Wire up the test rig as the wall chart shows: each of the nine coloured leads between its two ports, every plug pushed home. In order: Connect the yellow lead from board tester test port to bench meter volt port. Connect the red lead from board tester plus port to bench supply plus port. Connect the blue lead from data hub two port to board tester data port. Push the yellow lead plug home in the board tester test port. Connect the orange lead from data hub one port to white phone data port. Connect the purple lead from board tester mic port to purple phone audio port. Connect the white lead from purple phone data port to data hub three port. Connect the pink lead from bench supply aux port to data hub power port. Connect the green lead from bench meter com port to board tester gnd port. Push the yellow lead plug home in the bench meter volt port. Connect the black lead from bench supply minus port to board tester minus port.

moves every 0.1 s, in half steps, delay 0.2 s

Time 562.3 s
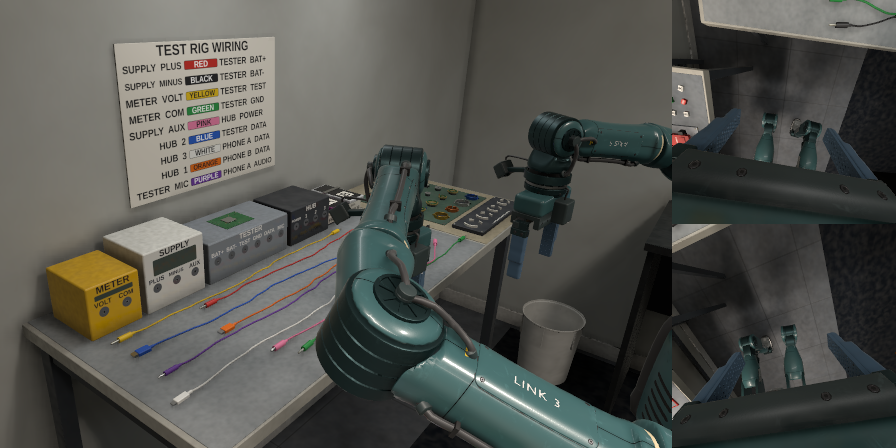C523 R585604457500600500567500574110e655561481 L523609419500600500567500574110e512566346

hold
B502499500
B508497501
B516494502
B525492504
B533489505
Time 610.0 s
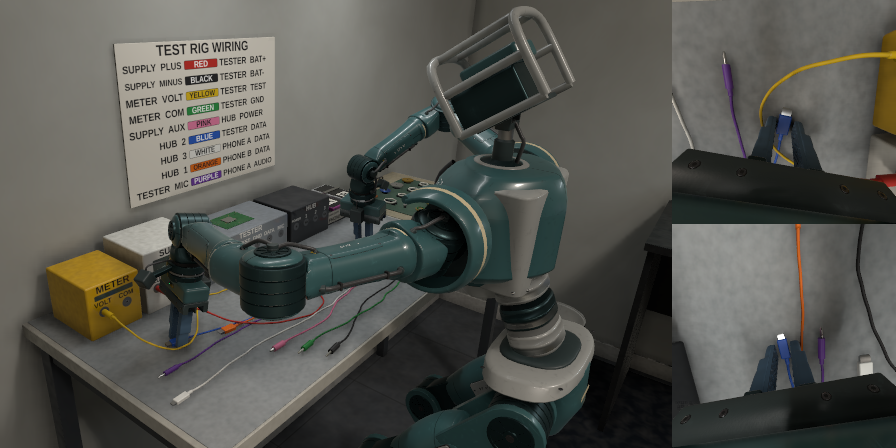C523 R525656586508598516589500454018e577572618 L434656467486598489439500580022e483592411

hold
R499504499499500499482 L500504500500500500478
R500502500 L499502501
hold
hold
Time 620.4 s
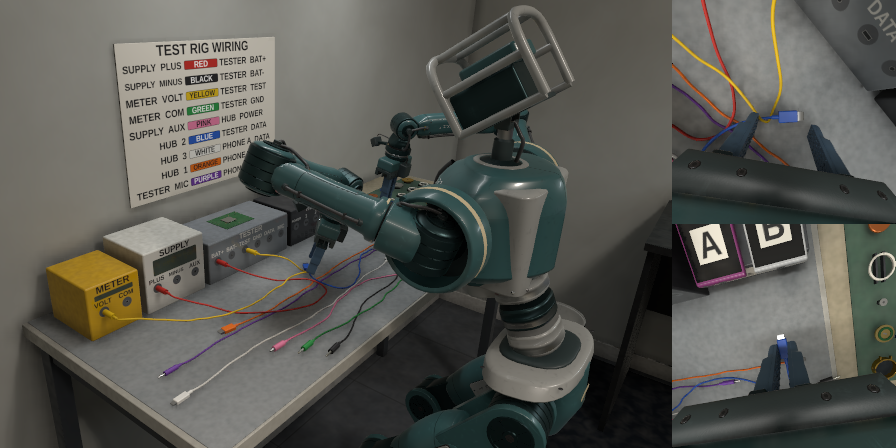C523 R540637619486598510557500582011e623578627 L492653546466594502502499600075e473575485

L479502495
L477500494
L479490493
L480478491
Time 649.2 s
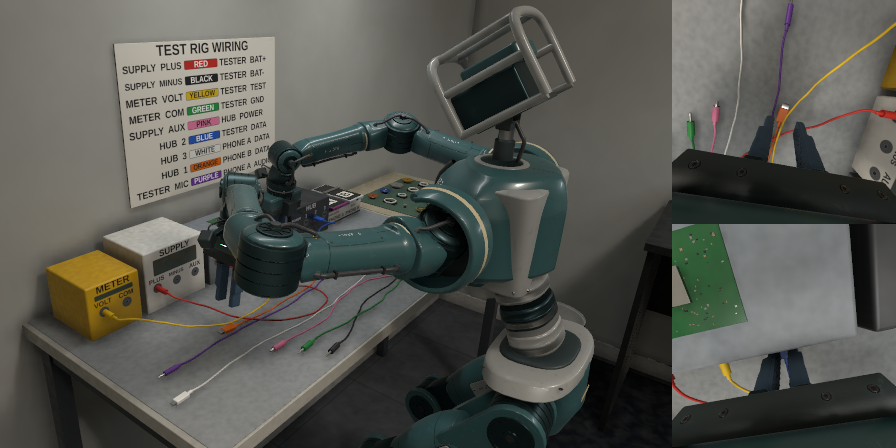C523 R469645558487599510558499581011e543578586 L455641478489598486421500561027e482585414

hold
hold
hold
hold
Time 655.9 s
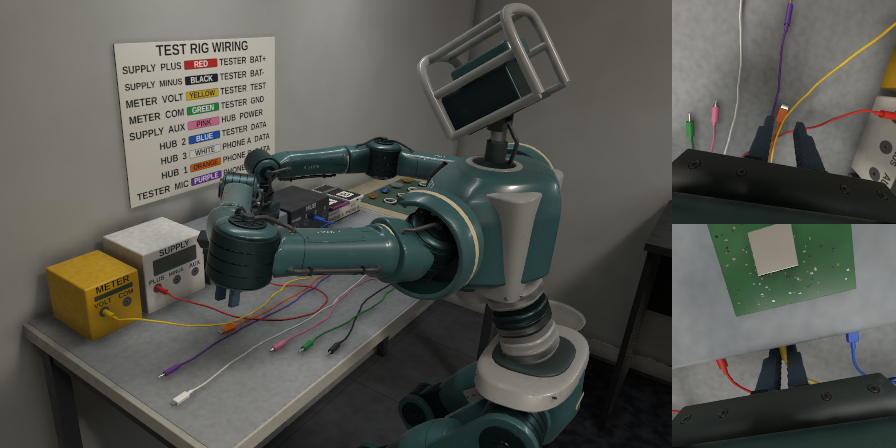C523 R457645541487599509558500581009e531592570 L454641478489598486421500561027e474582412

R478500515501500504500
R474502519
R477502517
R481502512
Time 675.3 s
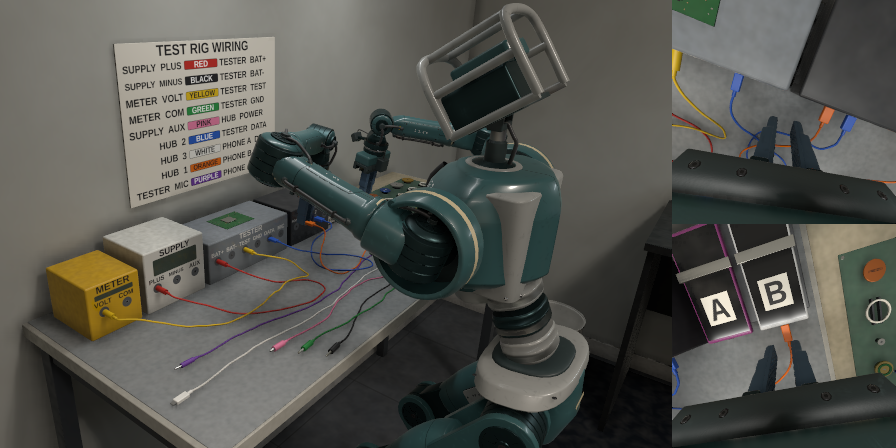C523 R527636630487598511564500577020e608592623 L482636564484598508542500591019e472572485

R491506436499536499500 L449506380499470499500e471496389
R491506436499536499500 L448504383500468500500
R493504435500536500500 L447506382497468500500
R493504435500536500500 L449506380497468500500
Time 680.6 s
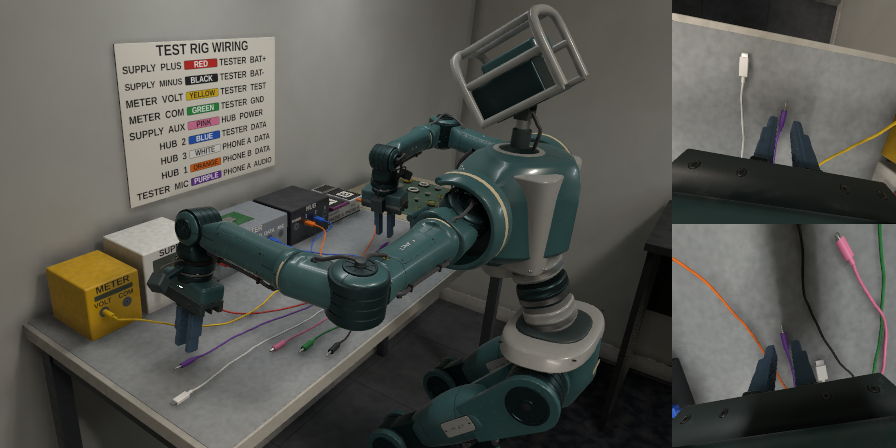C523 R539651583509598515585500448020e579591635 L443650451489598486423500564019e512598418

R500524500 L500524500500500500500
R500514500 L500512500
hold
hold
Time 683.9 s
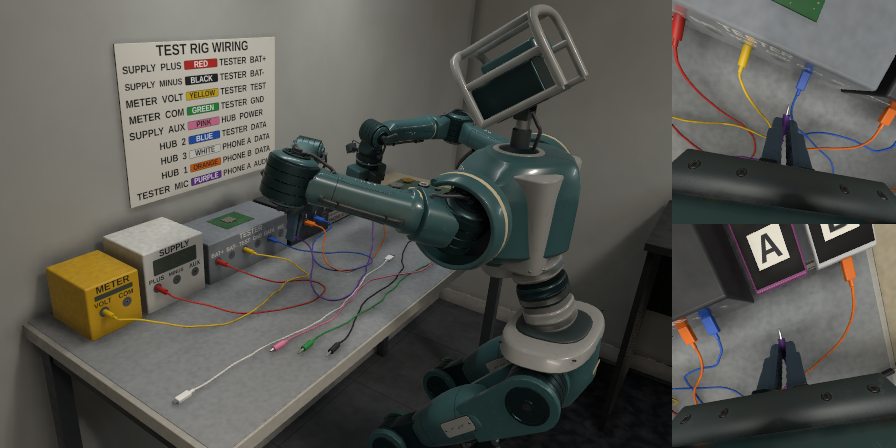C523 R520639605487599511564500577007e589587641 L482638554485599508552500586007e483574477

R486520511 L487528521500504500500
R493512504 L489518508
R497504500
hold
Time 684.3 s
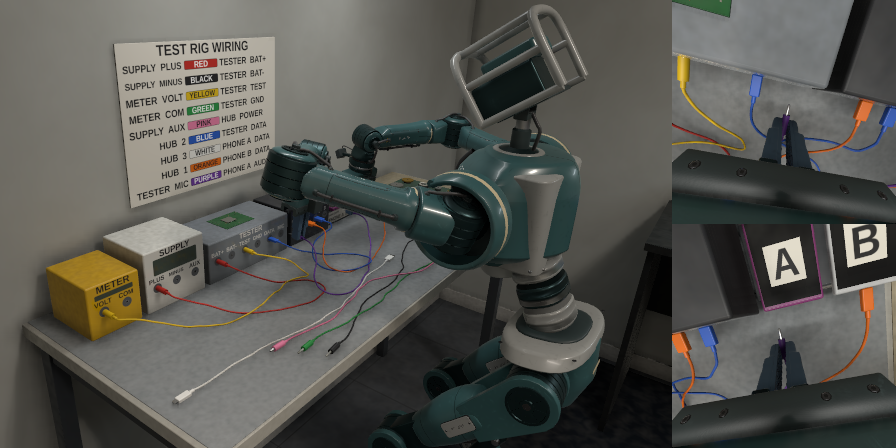C523 R516644609487599510559500581007e589590641 L482644562486599510559500581007e483577483

hold
R500500500
R499500501 L499500501
R490500504500498500500 L490500504
R481500507 L483502508
R481500510 L483502511
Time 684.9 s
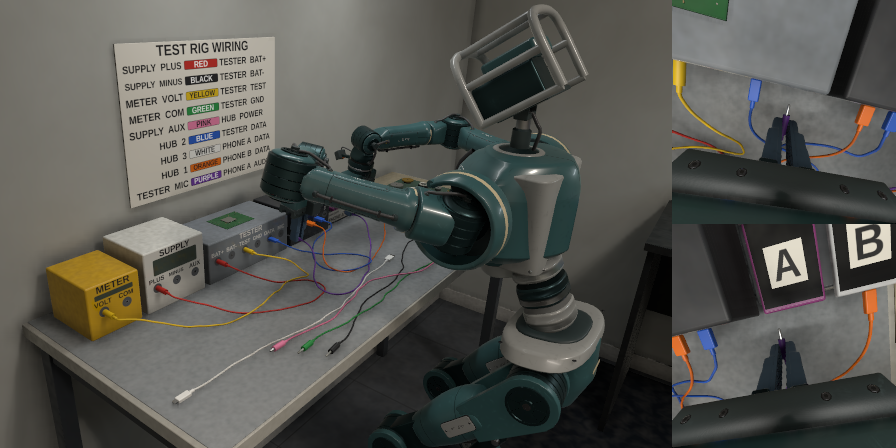C523 R515645609486599510558500581007e588590641 L481644562486599510559500581007e483577483

R487500510 L486500511501500501500
R490500507 L490498507
R491500505 L491500505
R490500507 L489500508
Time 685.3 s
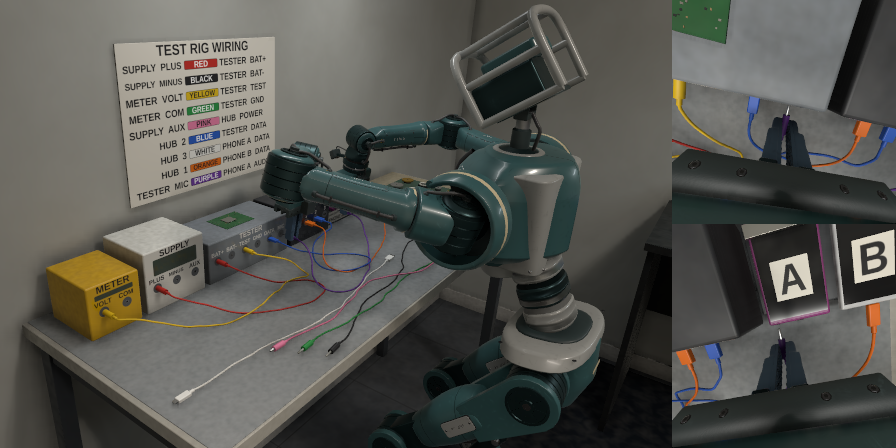C523 R512645611486599510558500582007e586590640 L478644564486598510558500581007e483578485

R487500510 L487500510
R487500507 L489500508e501496507
R491500505500500503500 Le503490506
hold
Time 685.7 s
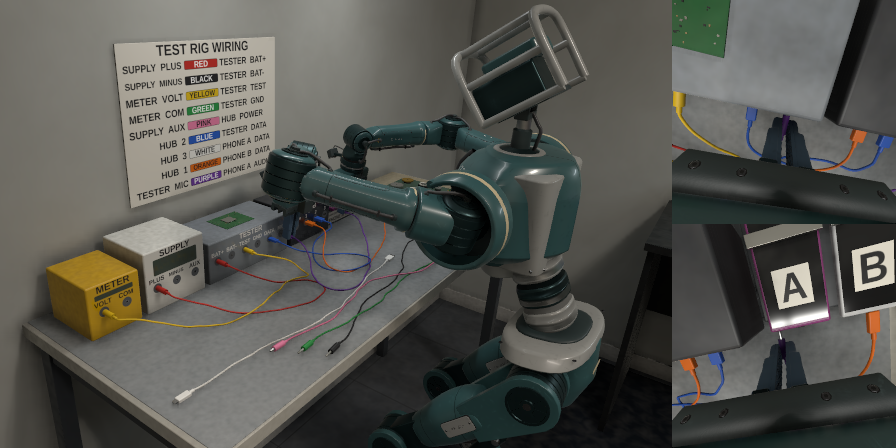C523 R510645612487599510558500581007e585590639 L476644566486599510559500581007e483578486

hold
R490500504 L491500505
R484500510 L484500510
R480500514 L480500514
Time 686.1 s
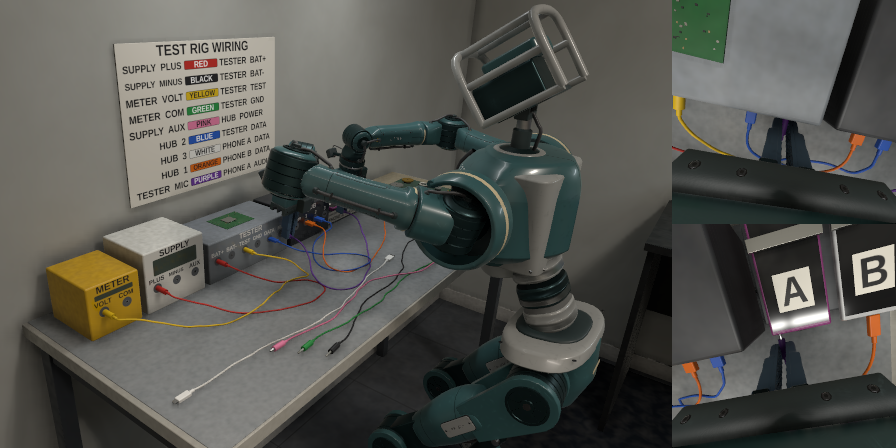C523 R510645612487599510558500581007e585590639 L476644566486599510558500581007e483577487

R477500514 L478500515
R480500511 L481500512
R486500508
R493500504 L493500504
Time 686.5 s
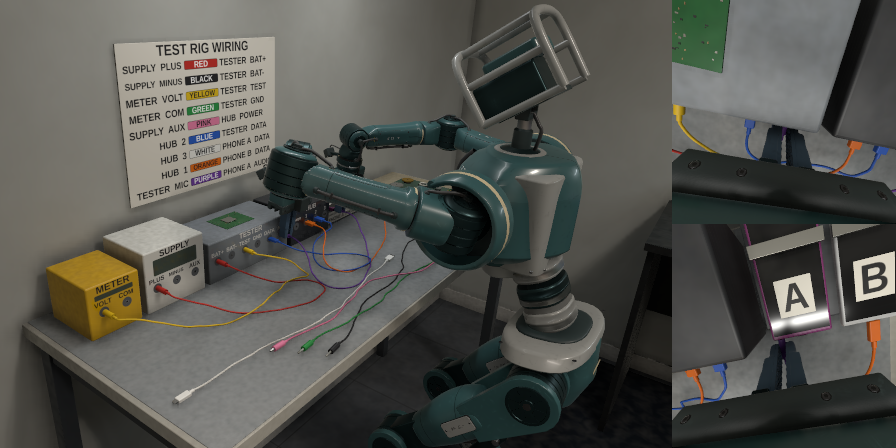C523 R509645613488599509558499581007e584591638 L474644567487599509559500581007e483578488

R500500497 L501500499
R501500496 L503500497
hold
hold
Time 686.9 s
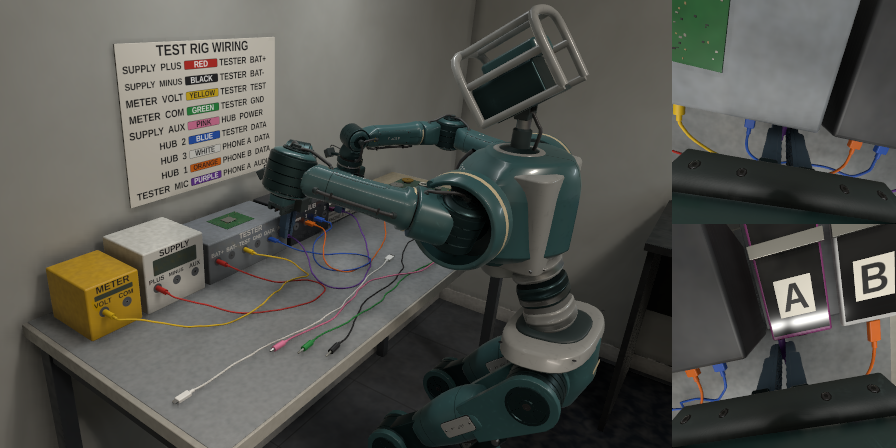C523 R509645613486599510558500581007e585590639 L474644567486598510558500581007e483577487

R500500497500500500510 L501500499500500500510
R500500497500500500506 L501500499500500500509
hold
hold
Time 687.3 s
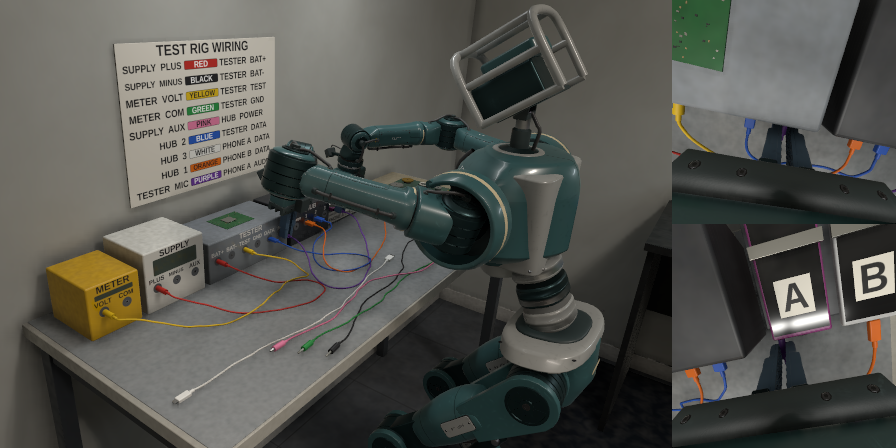C523 R509645613486598510558500581011e585590639 L475644567486598511558500581016e483577487

R503496500 L501490499
R504488499 L506474494
R507474496 L505462476500494500507
R510460490500502500500 L500460445499484499500
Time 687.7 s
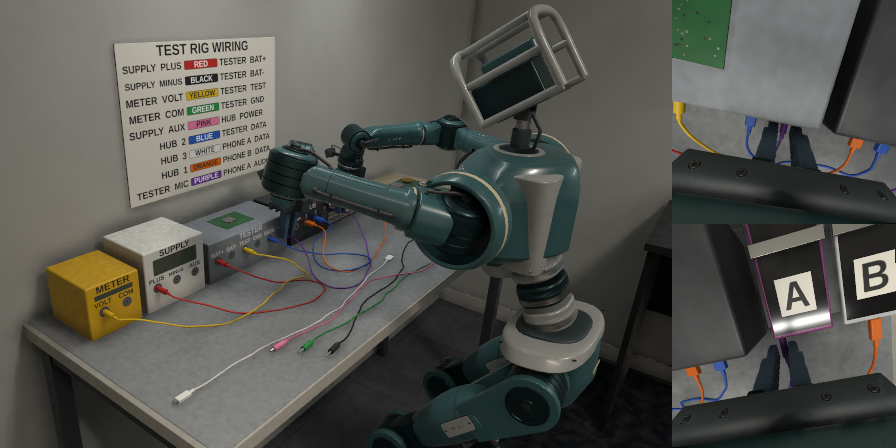C523 R509644613486599510558500581013e585590639 L475643566486598511558500581016e483576486

R517462481500512500514 L488472412499474499500
R526478467500528500500 L475490388500466500500
R529492458500538500500 L470504374500460500500
R528500454500542500500 L470506371499458499500e523516389
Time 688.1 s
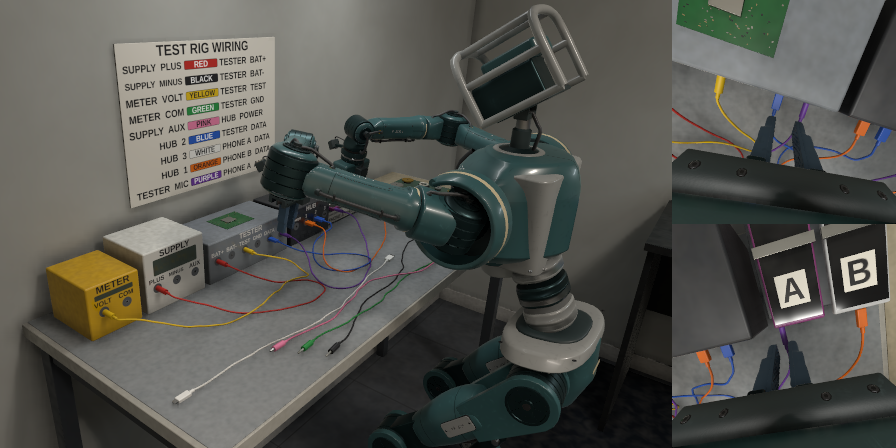C523 R512637610486598511563500577019e586586639 L474636552484598508546500589023e484575470

R528504454499544499500 L470506371499458499500e532520392
R531506454499544499500 L468506372500458500500e539528396
R531508454500546500500 L468506372500458500500
R529506452500546500500 L470506371499460499500
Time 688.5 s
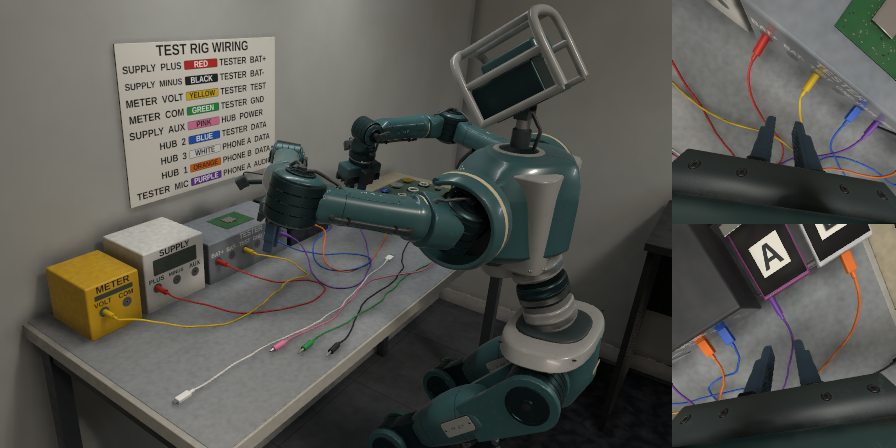C523 R519637599491599515587500550027e583585637 L466637521483598503513499599023e491580445

R529506452500544500500 L470506371497460500500
R529506452500544500500 L470506371497458500500
R531506454500544500500 L470504371500458500500
R531506454499544499500 L469504369500458500500
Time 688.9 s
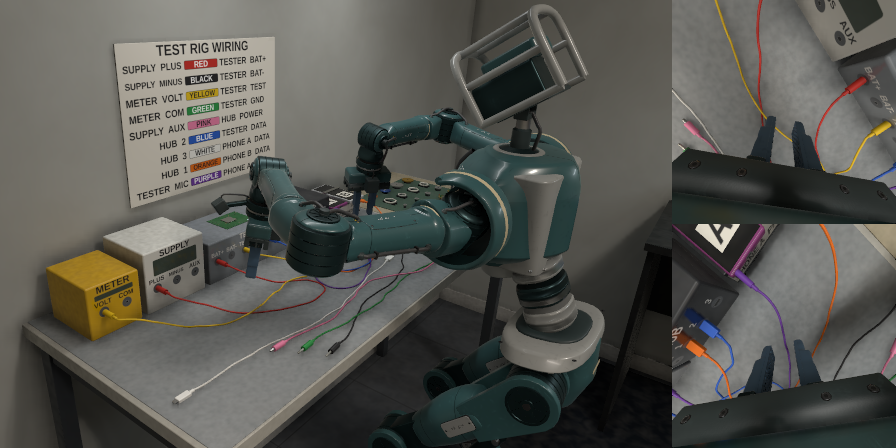C523 R525638589495598517597501523027e579585634 L461638496483599498486499599023e502590427

R529506452499544499500 L469506369497458500500
R529506452500544500500 L469506369497458500500
R529506452500546500500 L469506369497460500500e540534475
R531506451500546500500 L470506371500460500500e533532482
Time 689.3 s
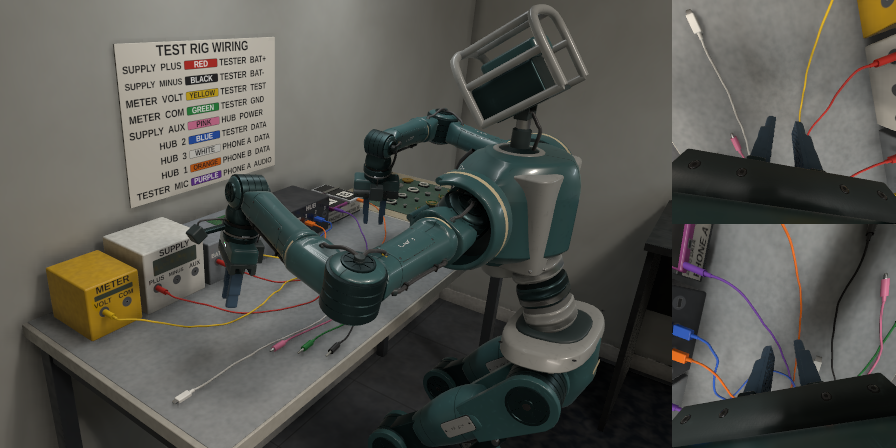C523 R532640578502599517599500486027e574584630 L454639465485599492453499588023e514599417

R529506452500542500500 L470506374500460500500e524522488
R526506458500540500500 L471504378499460501500e517512492
R522506465500534500500 L476504398497468500500e510510496
R513502476500522500500 L483502430497478500500e500502500
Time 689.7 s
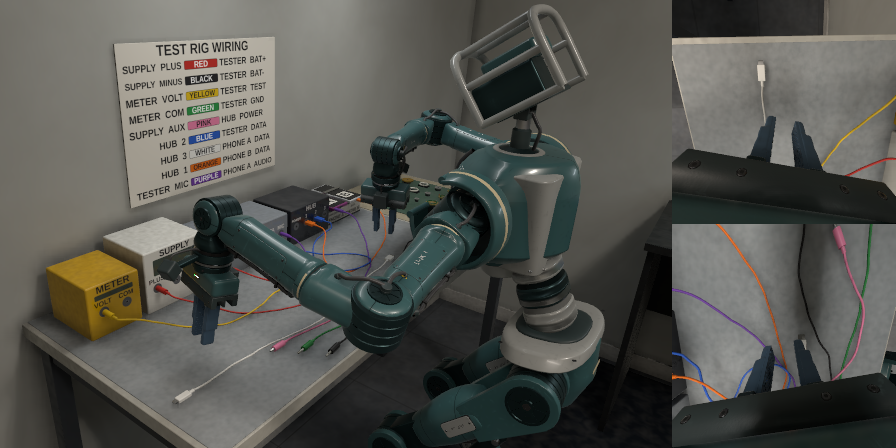C523 R538641569507599516591500458027e570584626 L449641441488599489431499573023e521605413

R507502487499512499500 L489500460499488501500
R503500494 L495498486499496501500
R501500499
hold
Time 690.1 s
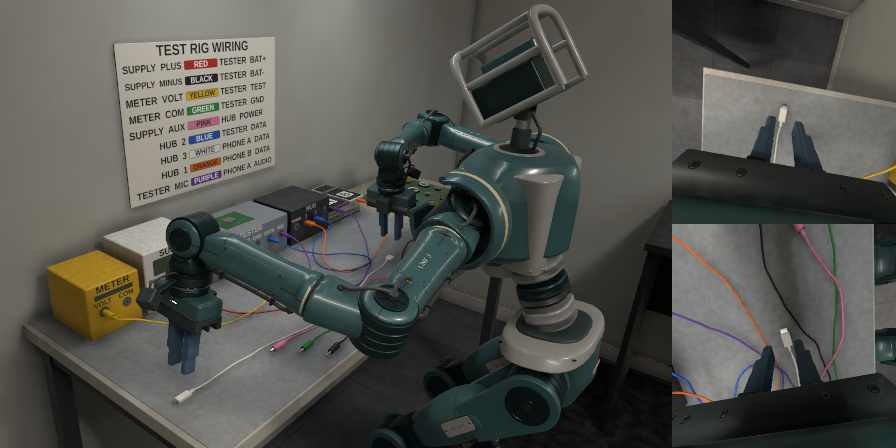C523 R541641564510598514584500445027e568584624 L446641428489599487422500562023e521605413

L500500500
R497506497500498500500 L500506500500498500500
R493516493500496500500 L500518503
R490532490500492500500 L501532504500496500500
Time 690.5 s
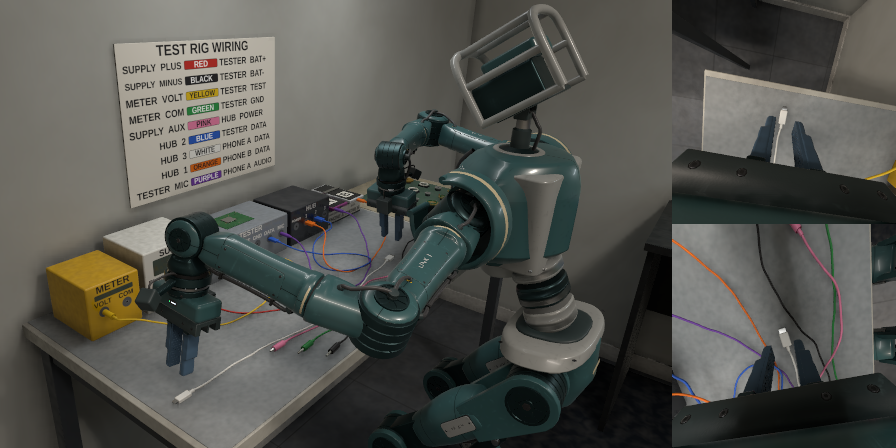C523 R540641564510599514584500446027e568585624 L446641428489598486421500562023e521605413

R488544487500488500500 L503548509500496500500
R492548491501490501500 L501552507500496500500
R503544503501494501500 L501544504
R511538509 L501532501
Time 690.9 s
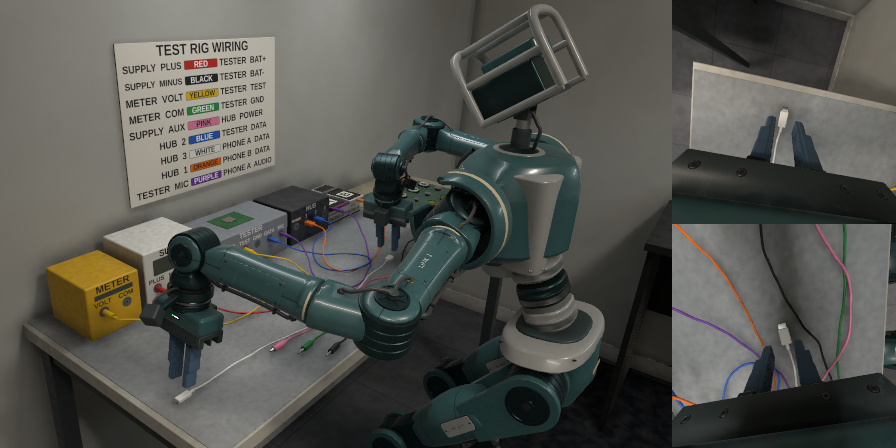C523 R538650562508598515587500451027e565589622 L446651429490598486420500559023e522605413

R510530510 L501526501
R506520506 L500520500
hold
R501506501
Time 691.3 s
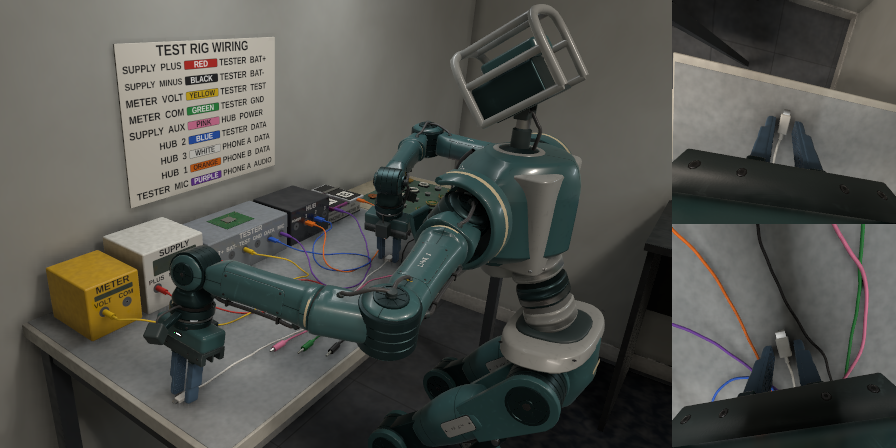C523 R540656563508599515588501452027e566592623 L446656429490598486419500559023e523605412

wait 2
R501504501501500499473 L499504499500500500477
R501502501 L499502499
hold
R497502503500500500500
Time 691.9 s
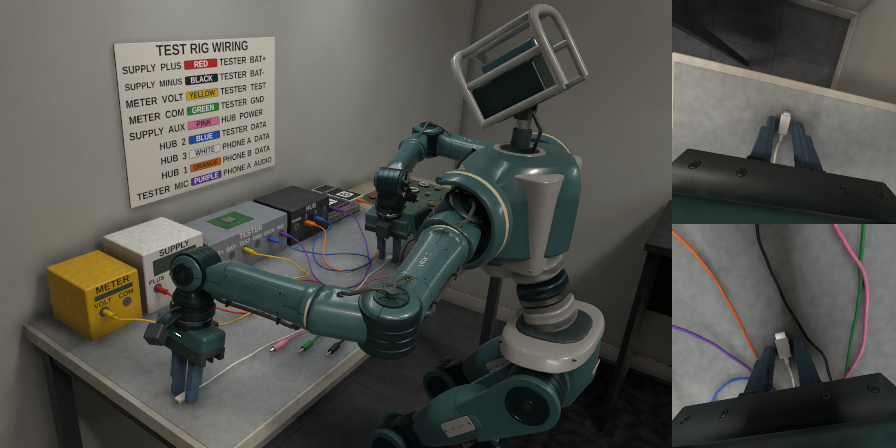C523 R541656563508599515588500452017e566592623 L447656429490598486419501559015e523605412

L499502501
R499498501 L499500501
R499488501 L499488501
R500472500 L500472500e499506501
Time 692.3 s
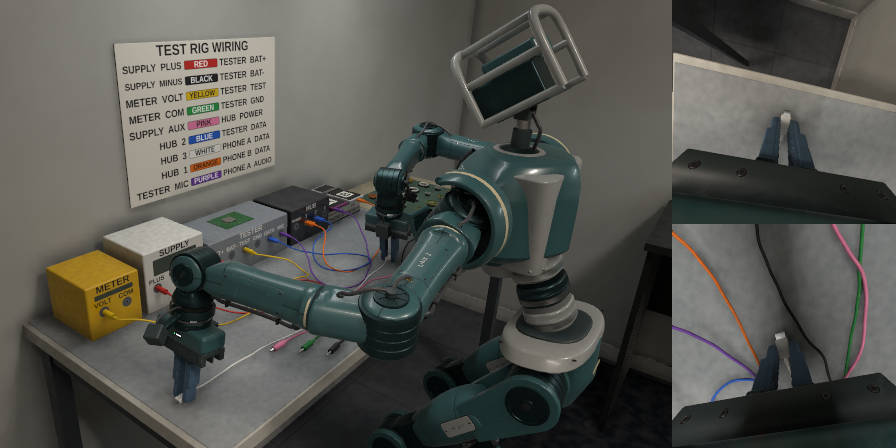C523 R540656563508599515588500452015e567592623 L447656429490598486419500559011e523605412

R501452499 L500450500e493504504
R501438499 L500436500
R500444500 L500444500
R500464500 L501462499
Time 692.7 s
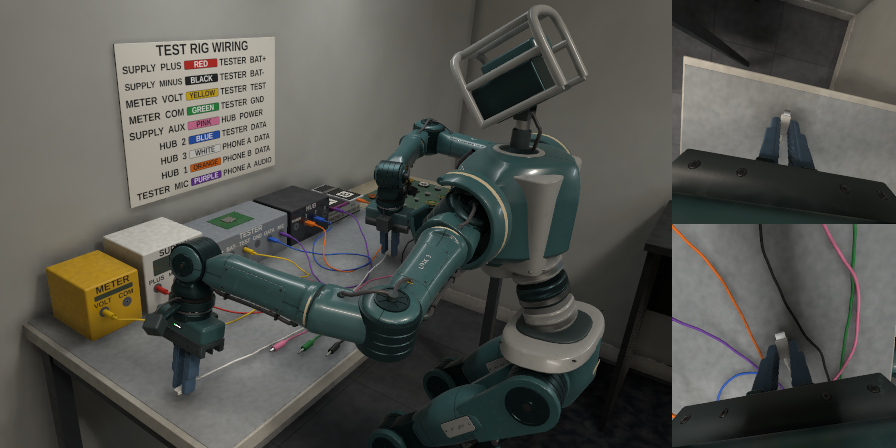C523 R540648563508599515588500452015e567587624 L446648429489598486419500559011e522606413

R500482500 L500482500
hold
hold
hold
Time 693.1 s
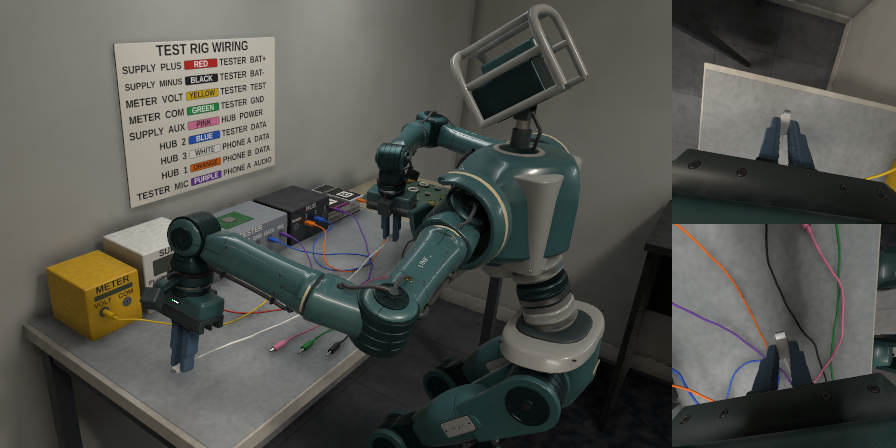C523 R540642564508598515588500452015e568585623 L446641429490598486419500559011e521605413

hold
hold
hold
hold
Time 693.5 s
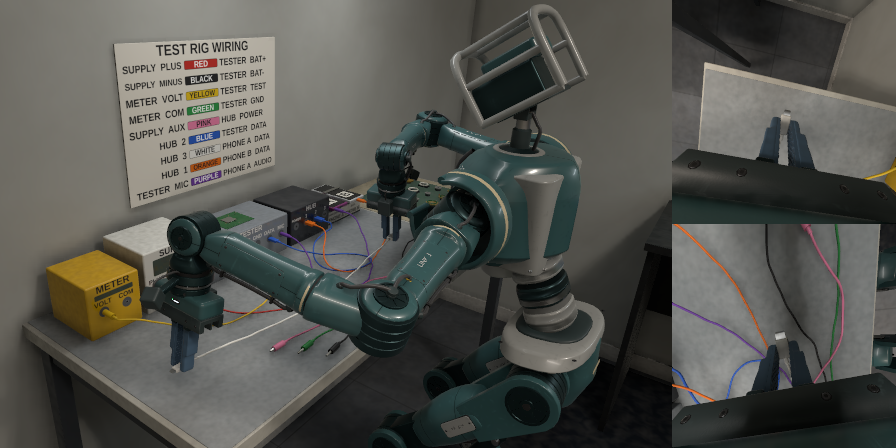C523 R540642564508598515588500452015e568585624 L446641429490598486419500559011e521605413

hold
hold
hold
R491500508500488500500 L503498517500506500500
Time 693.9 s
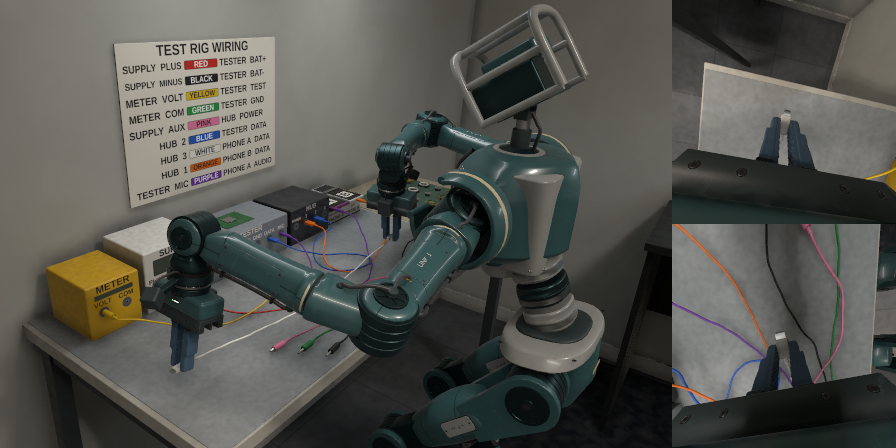C523 R540642564508598515588500452015e568585623 L446641429490598486419500559011e521605413

R481498521500474500500 L504498538500514500500
R468496536500458500500e515494516 L507496574500526500500
R459494547500444500500 L512496602500536500500
R455492551500438500500 L516496621500544500500
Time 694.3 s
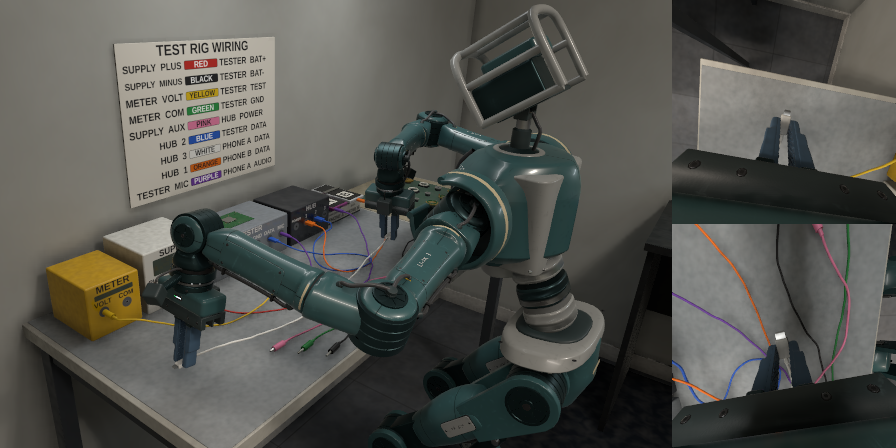C523 R536641568505599516595500469015e569584625 L447641438488598487426500567011e520604414

R452492551500436500500 L519496626501546499500
R452492551500436500500 L527496626501546499500
R452492551500436500500 L534496625500546500500
R452494551500436500500 L542494624501544501500
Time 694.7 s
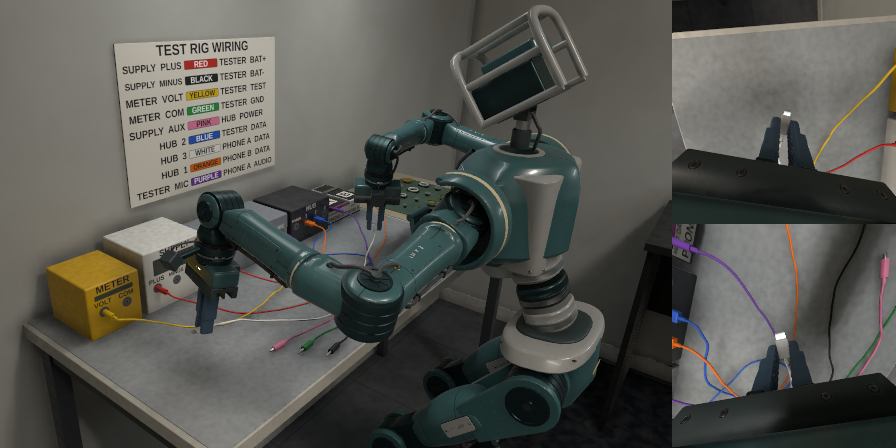C523 R526640579498599517599500516015e574585630 L451640464485598491452500588011e513599418

R452494551500436500500 L546494623501544499500
R454492550500434500500 L549494620501544499500e455462543
R454494550499436501500 L551494620501542499500e454454550
R455508546499446501500 L554494617503542500500e455450557
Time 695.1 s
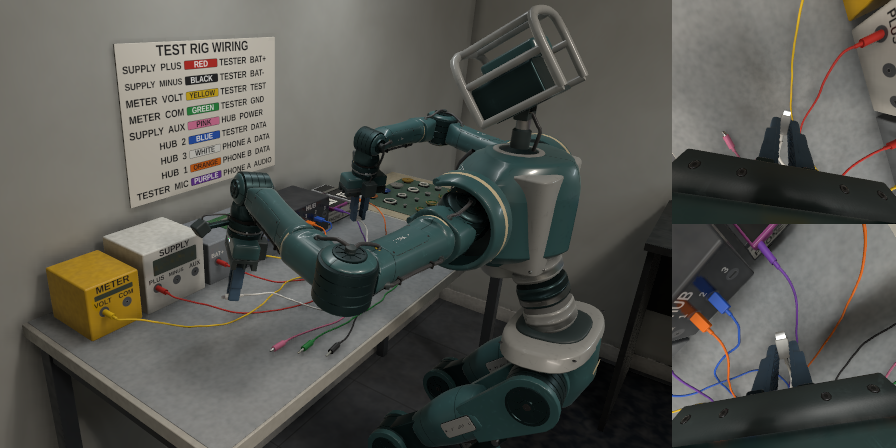C523 R517639589491599514584500555015e577586633 L460639488483598496480501598011e504592426

R457522542501460501500 L556494616500542500500e452456568
R465528530501476501500 L559494616500542500500e452458580
R477528517 L560496617501542499500e456458587
R489518508 L560494617503542500500e461462595
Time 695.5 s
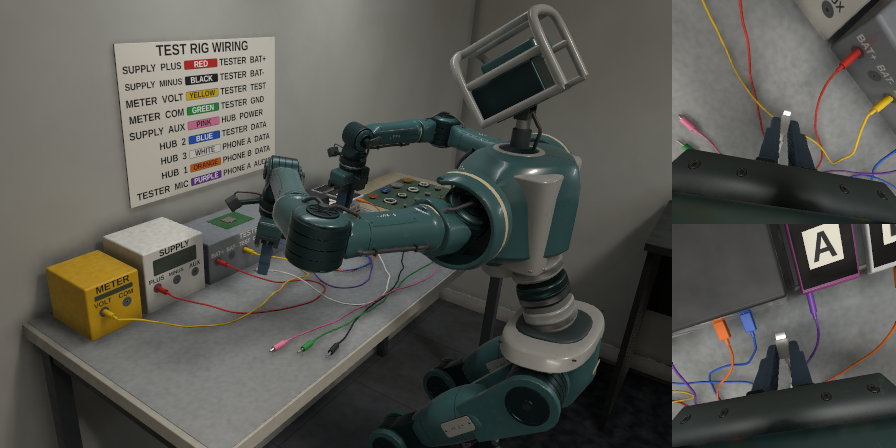C523 R508641599486599510559500581015e578589634 L471638513482598501511501599011e493582441

R497506503 L559494616501542499500e467464601
L556494610501540499500e475470604
L552494603501536501500e483476597
L538496577501528501500e490486573
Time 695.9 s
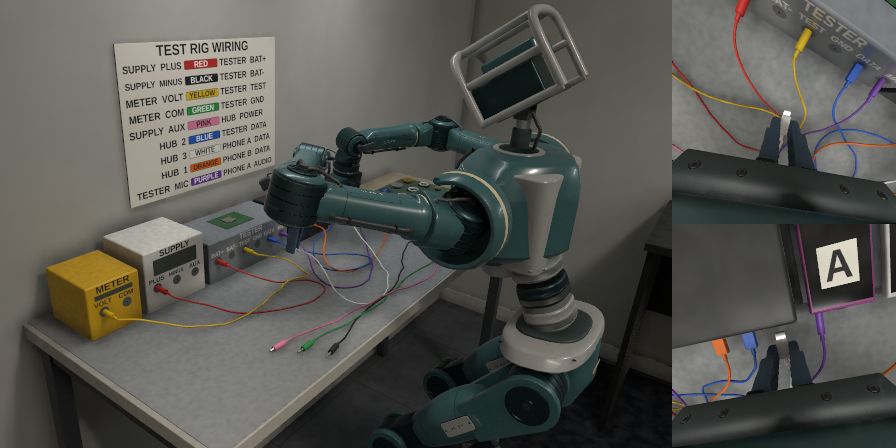C523 R506644600486599510558500582015e578590634 L484637538485599507542500591011e486574463

L525496549501518499500e496492545
L511498523501508499500
hold
hold
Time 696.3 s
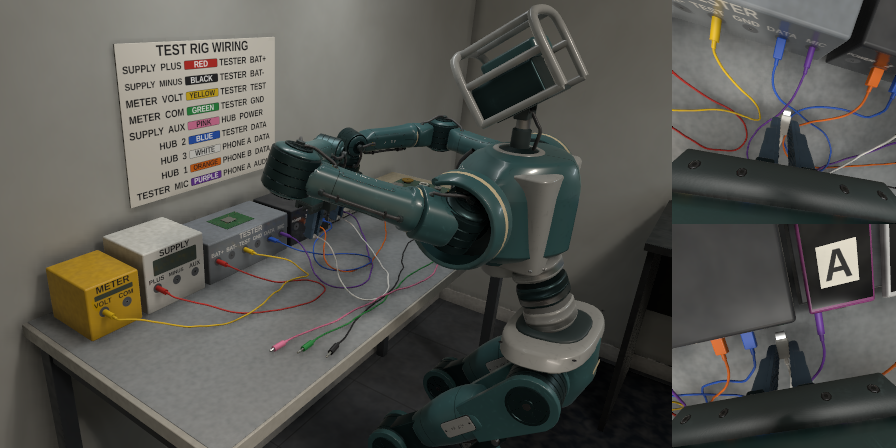C523 R506644600486599510558500582015e578590634 L492636552486599510558500582011e485571474

hold
hold
hold
L499500499
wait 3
